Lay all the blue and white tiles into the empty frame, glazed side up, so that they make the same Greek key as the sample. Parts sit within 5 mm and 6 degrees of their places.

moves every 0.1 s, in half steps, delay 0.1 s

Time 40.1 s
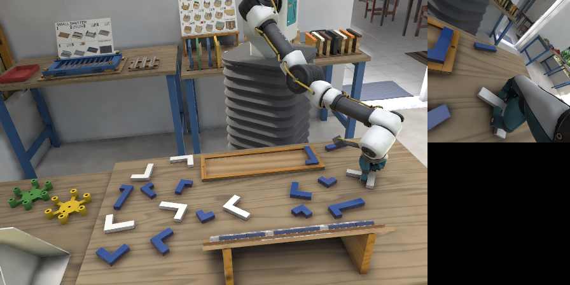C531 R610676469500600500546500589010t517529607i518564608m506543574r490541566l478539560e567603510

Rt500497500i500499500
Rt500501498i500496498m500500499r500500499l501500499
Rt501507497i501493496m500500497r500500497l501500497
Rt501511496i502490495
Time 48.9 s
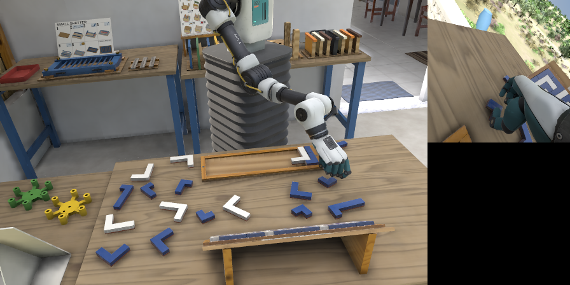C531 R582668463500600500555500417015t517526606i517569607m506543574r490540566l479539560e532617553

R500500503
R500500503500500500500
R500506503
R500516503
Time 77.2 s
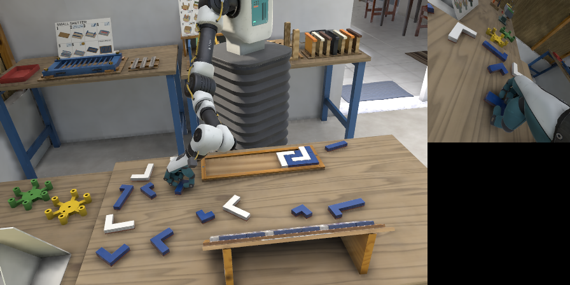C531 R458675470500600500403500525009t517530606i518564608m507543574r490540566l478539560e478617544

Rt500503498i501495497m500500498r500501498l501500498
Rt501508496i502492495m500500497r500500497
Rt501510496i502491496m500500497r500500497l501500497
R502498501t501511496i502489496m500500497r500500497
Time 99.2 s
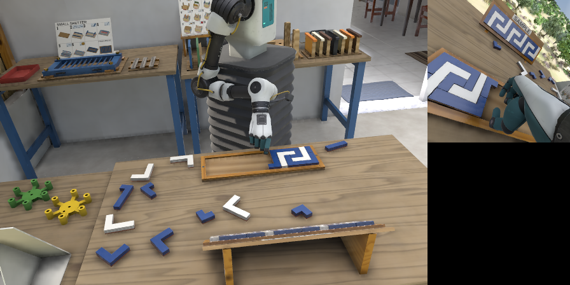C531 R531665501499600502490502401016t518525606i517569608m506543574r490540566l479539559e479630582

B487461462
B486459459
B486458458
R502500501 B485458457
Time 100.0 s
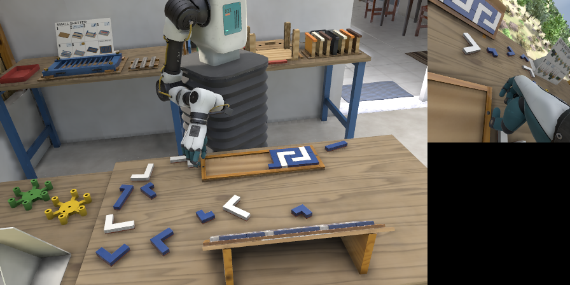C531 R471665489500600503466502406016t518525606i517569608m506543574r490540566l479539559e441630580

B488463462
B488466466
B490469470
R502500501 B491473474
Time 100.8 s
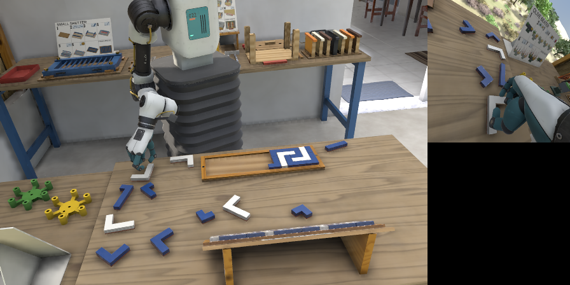C531 R425665490501600503449502414016t518525606i517569608m506543574r490540566l479539559e413630585

hold
hold
hold
hold
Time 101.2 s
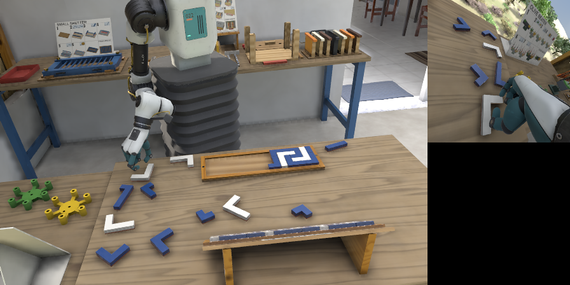C531 R423665490500600503448502415016t518525606i517569608m506543574r490540566l479539559e411630585

hold
R498496472500492500500
R494492439500482500500
R488494406499470502500
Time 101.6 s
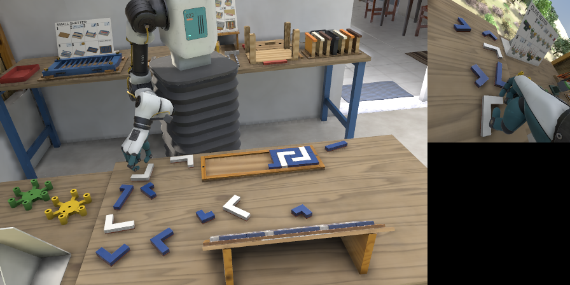C531 R423665489501600503449503414016t518525606i517569608m506543574r490540566l479539559e409630583

R484498381497462500500
R481500368498458499500
R482502367498458499500
R484504368497458500500
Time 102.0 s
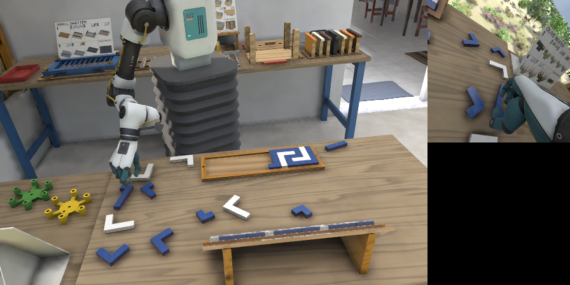C531 R419664468500600502470502405016t518525606i517569608m506543574r490540566l479539559e393627560

R483506369497458500500
R484508384496462499500
R486510399496468499500
R493516428497478500500
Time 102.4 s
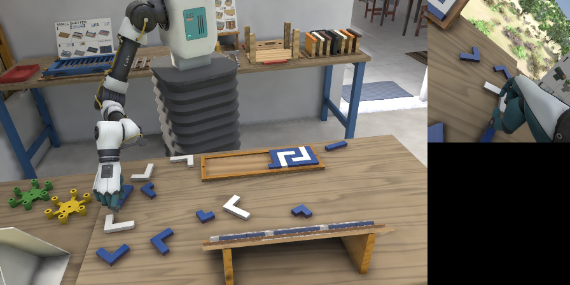C531 R415665439499600502501502400016t518525606i517569608m506543574r490540566l479539559e392622538

R500520457497486500500
R501516483
hold
R502502501
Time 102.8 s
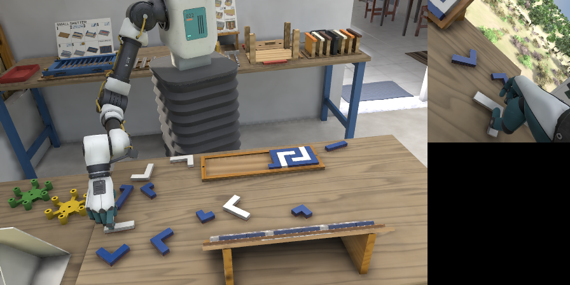C531 R413668425500600500516500401016t518525606i517569608m506543574r490540566l479539559e397620528

R502502501500500500500
hold
hold
R502510501
R502520501
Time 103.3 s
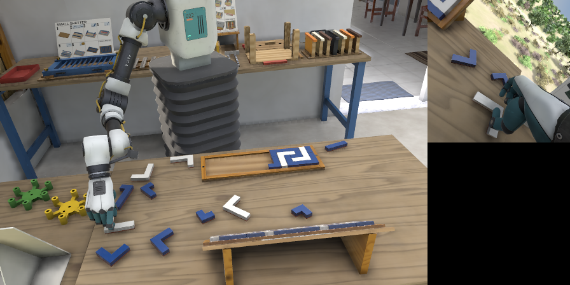C531 R413669425500600500516500401016t518525606i517569608m506543574r490540566l479539559e397620528

R503526503
R503528503
R502524501
R502516501
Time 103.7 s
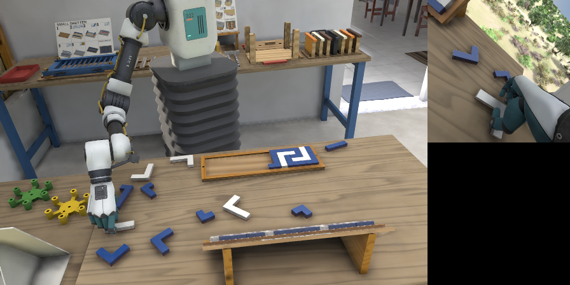C531 R413674425500600500516500401016t518525606i517569608m506543574r490540566l479539559e399622529

R502508501
hold
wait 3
Rt500505500i501495500
hold
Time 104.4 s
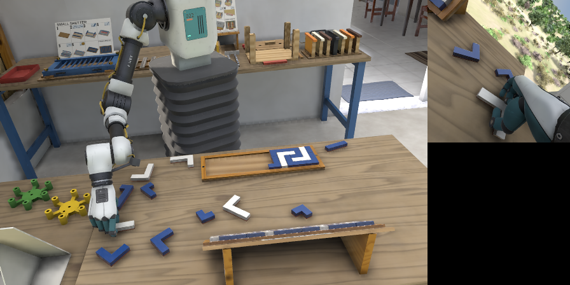C531 R413676425500600500516500401016t518525606i517569608m506543574r490540566l479539559e400622529

Ri501495500
Rt499497500i500495500
Ri500497500
Rt500502499i500497498r500500499l500500499
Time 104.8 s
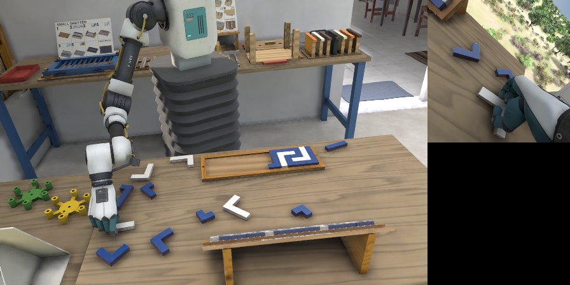C531 R413676425500600500516500401009t517528606i518563608m506543574r490540566l479539559e400622529

Rt501508497i501494496m500500497r500500497l500500497
Rt501513496i502490495l501500497
R502494501i502490495m500500497r500500497
R502480501i502488495m500500497r500500497l501501498
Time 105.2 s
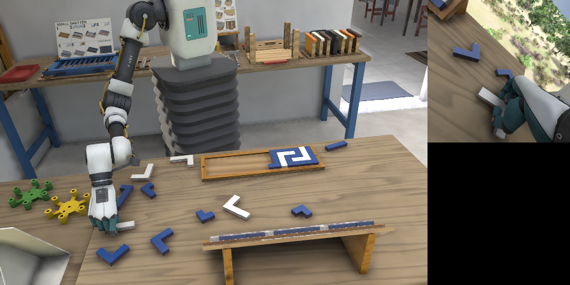C531 R413676425500600500516500401008t517529606i518562607m506543572r490540564l478539557e400622529

R502466501t501512494i502488494m500500497l501501498
R500460500t501512494m500500497r500500497l500500498
R502462501m500500497l500500498
R502472501m500500497r500501497l500500498
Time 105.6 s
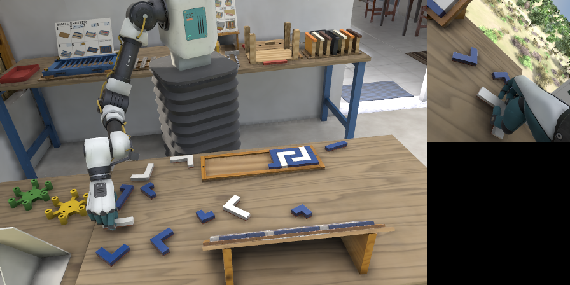C531 R413670425500600500516500401008t518530607i518561608m506543568r490540560l479540554e397621529

R502484501
Rm500501498r500501498l500501498
R502498501
hold
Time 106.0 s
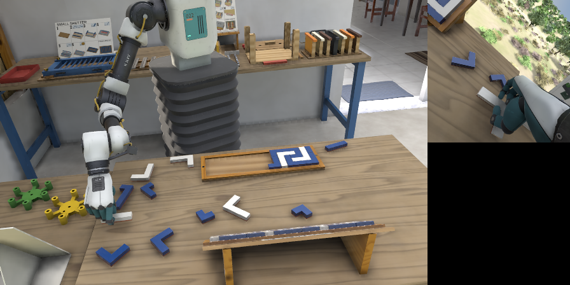C531 R413665425500600500516500401008t518530607i518561608m506543565r490541558l479540553e395620529

Rm500501499r499501499l500501499
hold
B500500501
B498502508
B494504520
B490507535
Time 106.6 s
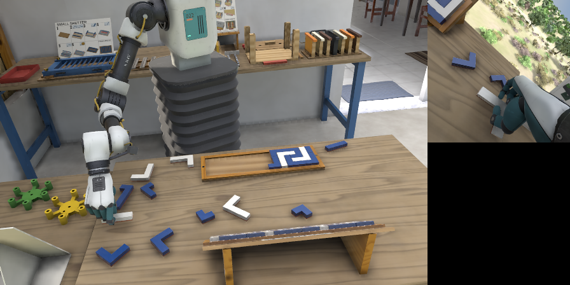C531 R414665425500600500517500401009t518530607i518561608m506545563r490542556l478542551e396620528

B486509548
B483511558
B481512565
B480512570
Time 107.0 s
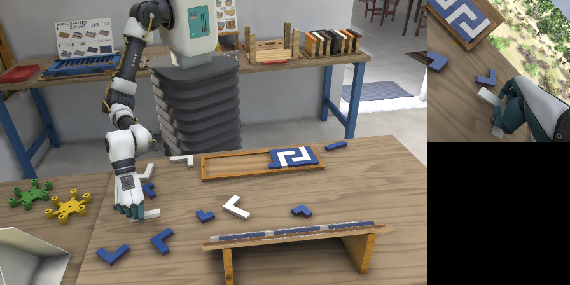C531 R434665425500600500528500404009t518530607i518561608m506545563r490542556l478542551e405620525

B479512572
B479513571
B481512566
B484510558
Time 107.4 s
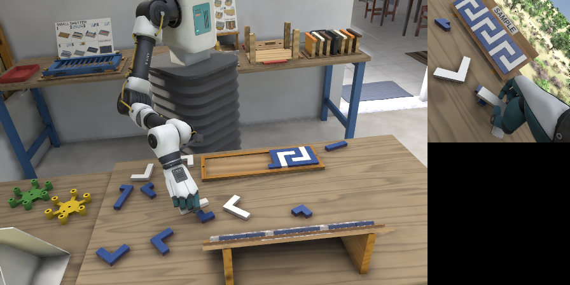C531 R473665433500600500550500413009t518530607i518561608m506545563r490542556l478542551e420620523

Rt499512493r500501500 B487509548
B490507535
B494504521
hold
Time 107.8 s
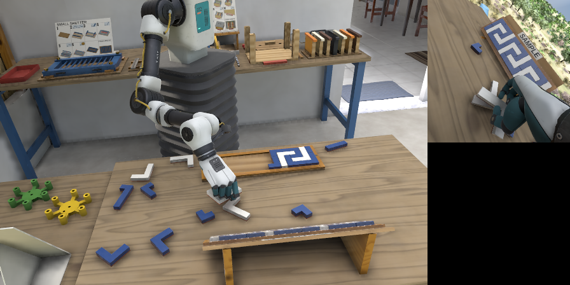C531 R497665442500600500562500422008t518530607i518562608m506545563r490542556l478542551e431620523

hold
R517496523500488500500 B500500500
R537492552500474500500
R555492584500458500500
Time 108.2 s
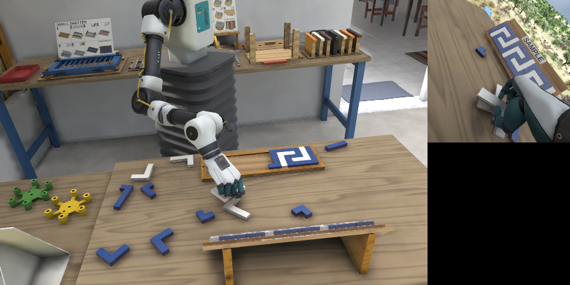C531 R500665444500600500566500425008t517530607i518562608m506545563r490543556l478542551e432620524

R566498604500448500500
R574500611500442500500
R575502612500442500500
R577504613501442498500
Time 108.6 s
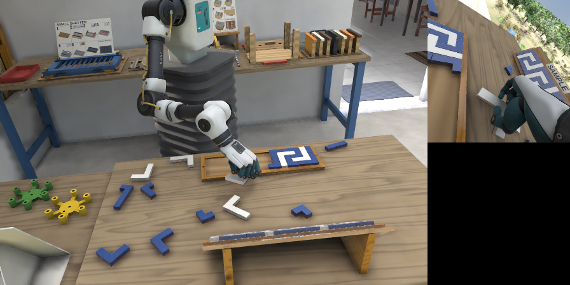C531 R512664462500600499585500448008t517530607i518562608m506545563r490543556l478542551e436625531

R575506612503442500500
R567506600502446501500
R558508586500454500500
R540512561500468500500
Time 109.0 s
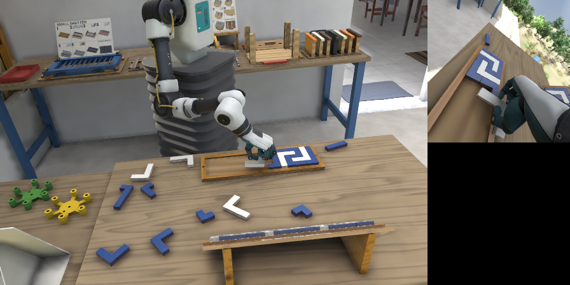C531 R530665488500600500600500494008t517530607i518562608m506545563r490543556l478542551e449630541

R524514536503482500500
R511510518503492500500
hold
R502502501
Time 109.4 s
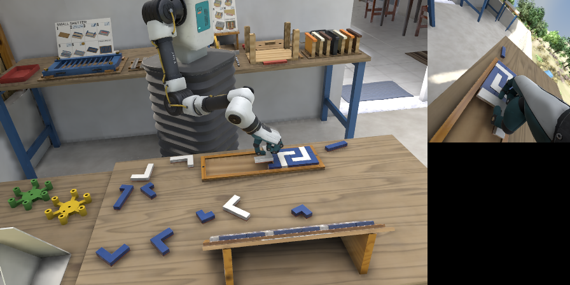C531 R536667497500600500600500510008t517530607i518562608m506545563r490543556l478542551e456632546

hold
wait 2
R500502503502502501500
R502504504503506503500
R502506504503508503500
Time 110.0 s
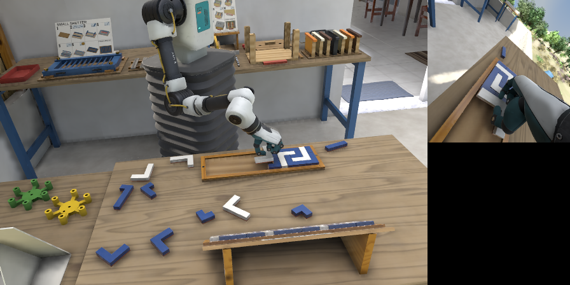C531 R536668497500600501600500510008t517530607i518562608m506545563r490543556l478542551e456631546

R502508504
R500512503
R502512501
R502508501
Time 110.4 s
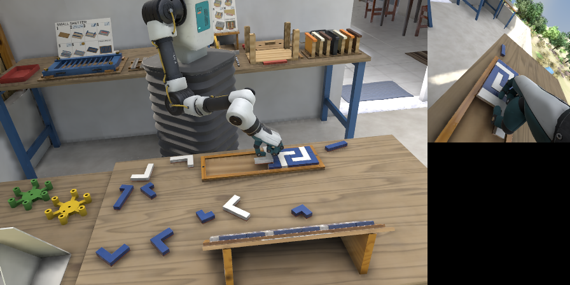C531 R536669497499600503600501506008t517530607i518562608m506545563r490543556l478542551e457632547

R500506500
R500506500
R500508500
R502506501
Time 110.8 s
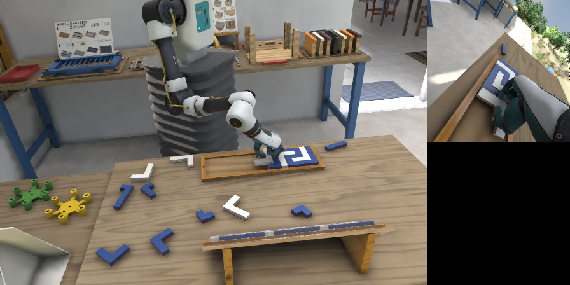C531 R536671497499600503600501506008t517530607i518562608m506545563r490543556l478542551e457632547

R504504501
R507502501
R504500501
hold
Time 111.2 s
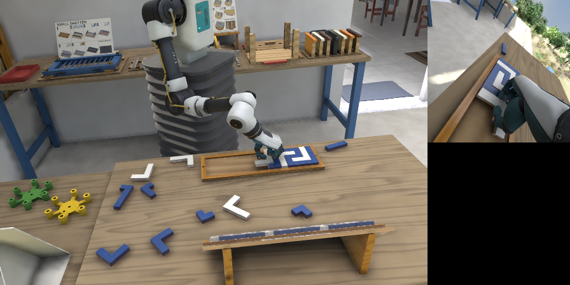C531 R536672497499600503600501506008t517530607i518562608m506545563r490543556l478542551e458632547

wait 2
Rt500509496i502491496
Rt500503499i501497499
Rt500499500i500501500
Rt500496501i499503500
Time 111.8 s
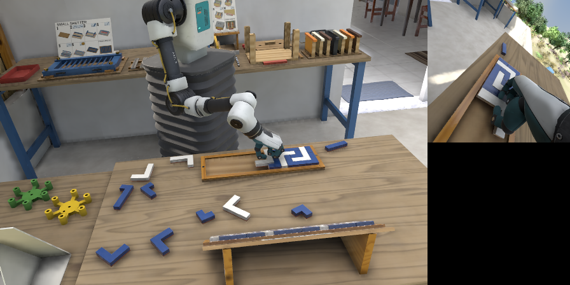C531 R537672497499600502600501506008t517530607i518562608m506545563r490543556l478542551e458632547

Rt500494501i499506500
Rt500496500i499506500m500499505r500499502l500498504
Rt500499498m500500506r500498506l500499503
Ri500502499m500500506r500498506l501498506
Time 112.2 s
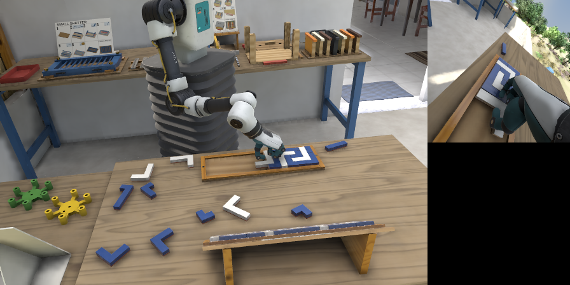C531 R537672497499600502600501506016t517525608i517567608m506545564r490542557l478541552e458632547

R502500501m500500505r500500502l501500503
R502488501m500499505r500500502l500500503
R497474497502502501500r500500502l500500502
R481466479500512500500
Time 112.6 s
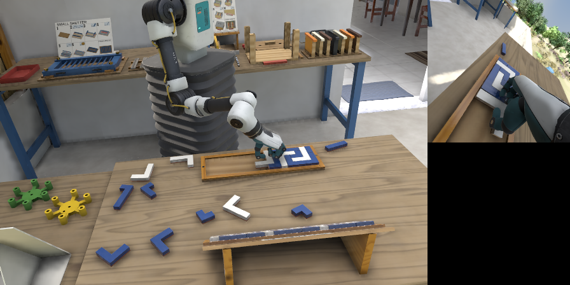C531 R537671497499600502600501506016t517525606i517569607m506544572r490541562l478540557e458631547

R462470455499524502500r500500502
R435482426499538502500r500500502l501500501
R417492403498548499500
R411498392498554499500
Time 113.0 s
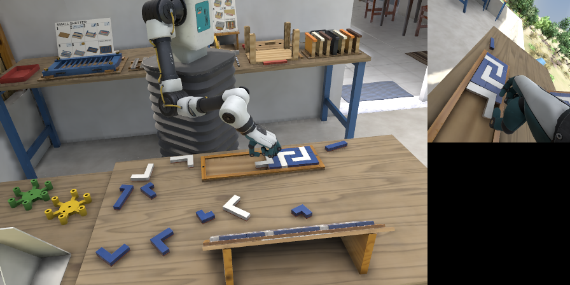C531 R528664487498600502599502489016t517525606i517569607m506544574r490541565l478540558e449630540

R409500391498554499500l500499501
R411502392497554500500
R411502392497556500500
R412504393497556500500
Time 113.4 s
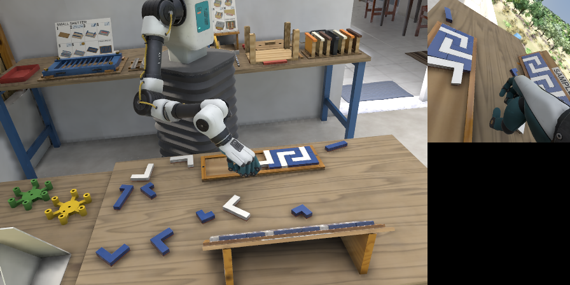C531 R509664463500600502587501450016t517525606i517569607m506544574r490541566l479539560e430622528

R411508392496554502500
R419510401496548502500
R431512417499542502500
R452516443499532502500
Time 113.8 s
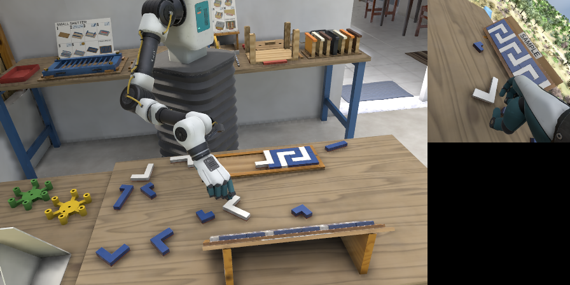C531 R492665443500600501565500424016t517525606i517569607m506544574r490541566l479539560e423615521

R473520467499518502500
R490516487499508502500
hold
R500502503
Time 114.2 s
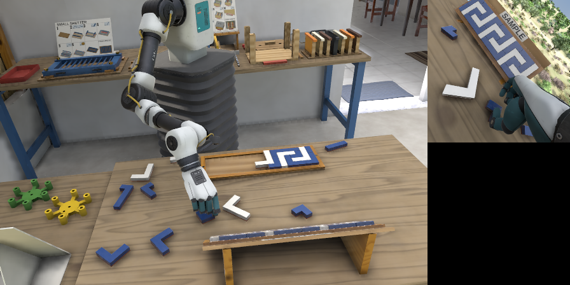C531 R482668431500600500548500412016t517525606i517569607m506544574r490541566l479539560e425614519

hold
hold
hold
R502510501
R503520503
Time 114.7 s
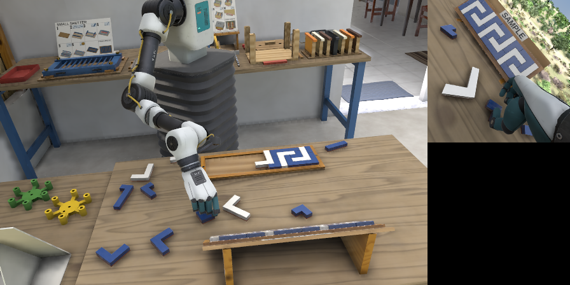C531 R482668431500600500548500412016t517525606i517569607m506544574r490541566l479539560e425614519

R503526503
R502526501
R499522502
R499516502
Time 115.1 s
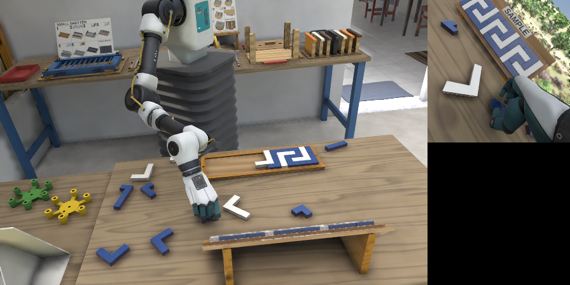C531 R482673431500600500548500412016t517525606i517569607m506544574r490541566l479539560e428616520

hold
hold
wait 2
Rt500505500i500495500
hold
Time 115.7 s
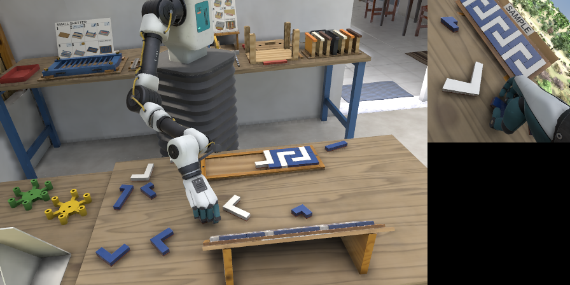C531 R482675431500600500548500412016t517525606i517569607m506544574r490541566l479539560e429617520

Ri500495500
Ri501495500
Ri500495500
Rt500499499i500498499
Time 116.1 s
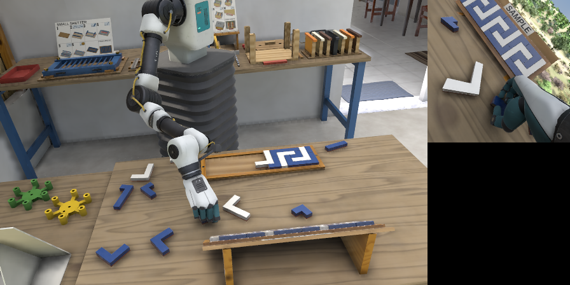C531 R482675431500600500548500412009t517530606i518563608m506544574r490541566l479539560e429617520

R502502501t501504498i501496497m500500498r500500498l500501498
Rt502509496i502492495m500500497r500500497l501500497
R502498501t501510496i502491495m500500497r500500497l501501497
R500480503t501511495i502488495m500500497r500500497l501501497
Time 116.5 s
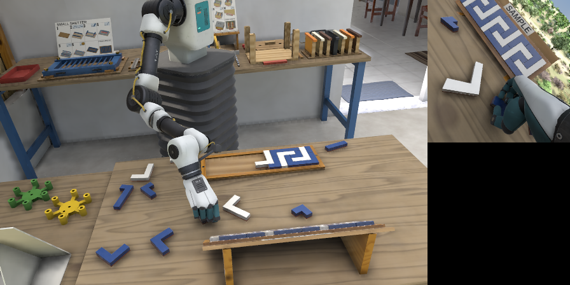C531 R482675431499600500548500412008t518530606i518562607m506544572r490541564l479539558e429617520

R505462507500498500500m500500497r500500497
R518454526500488500500t501511495m500500497r500500497l500500498
R535458551500476500500m500500497r500501497l500500498
R556472585500462500500
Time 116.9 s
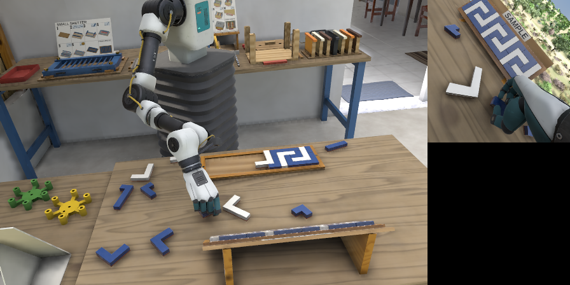C531 R484669433500600500551500414008t518530607i518562608m506544568r490541560l479540555e425615520

R574486608500450500500t501512494m500500497r500501497l500501498
R582494620501444498500
R580496619501444498500
R582498620500444500500t500512494m500501498r500501499l500501499
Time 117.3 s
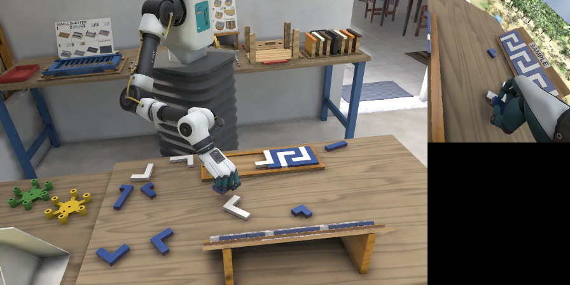C531 R498664454500600500577500436008t518530607i518562608m506544565r490542557l478541552e422618525

R582500620500444500500
R583502621503444500500
R581504617503446500500
R573506605500450500500
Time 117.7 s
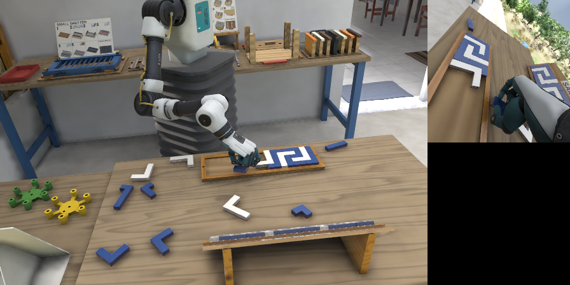C531 R515664480500600500596500473008t518530607i518562608m506545563r490542556l478542551e433628537

R562508590500458500500
R545514565501470498500
R529518540501480498500
R513514519
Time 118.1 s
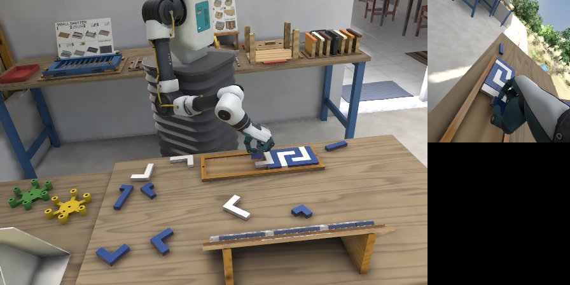C531 R529666499500600499600500504008t518530607i518562608m506545563r490542556l478542551e448633549

hold
hold
hold
hold
R500500503502500501500
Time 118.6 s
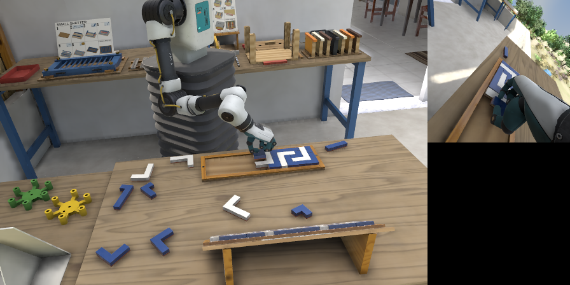C531 R530667501500600500600500508008t518530607i518562608m506545563r490542556l478542551e450633550

R500502503503498503500
R500504500506496502500
R500506500504496501500
R502508501
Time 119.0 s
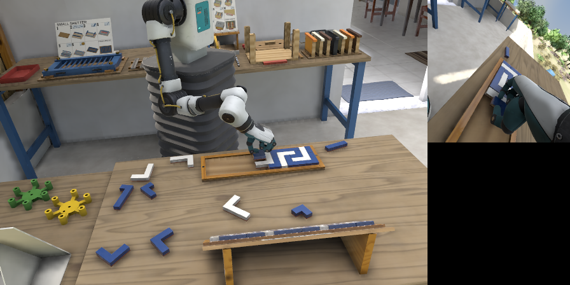C531 R530668501499600502600501509008t518530607i518562608m506545563r490542556l478542551e450633549

R502510501
R502510501
R502510501
R500510503
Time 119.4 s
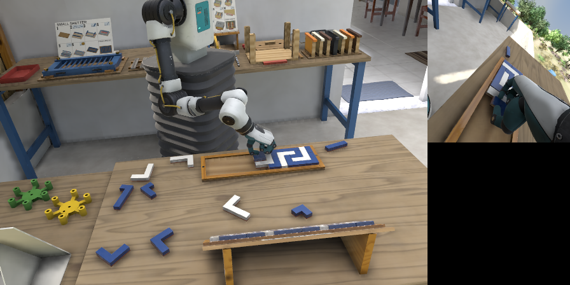C531 R530670501499600503600501510008t518530607i518562608m506545563r490542556l478542551e450633548

R500510503
R502510501
R503506500
R506502500
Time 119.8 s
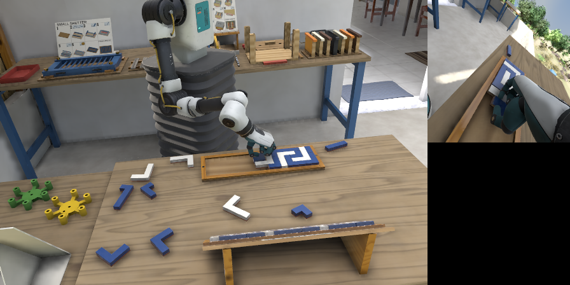C531 R530672501499600503600501510008t518530607i518562608m506545563r490542556l478542551e450633549

R506500500
hold
hold
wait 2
Rt501509496i501491496
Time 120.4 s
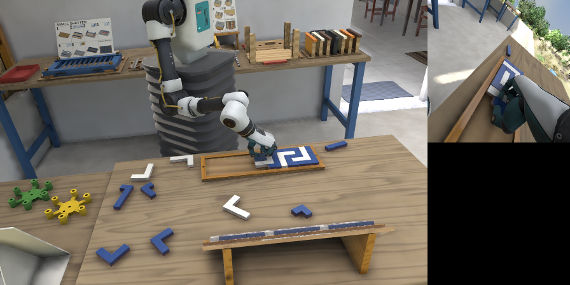C531 R531672501499600503600501510008t518530607i518562608m506545563r490542556l478542551e451633549

Rt500503499i500497499
Rt500499500i500501500
Rt500496501i500503500
Rt500494501i500506500
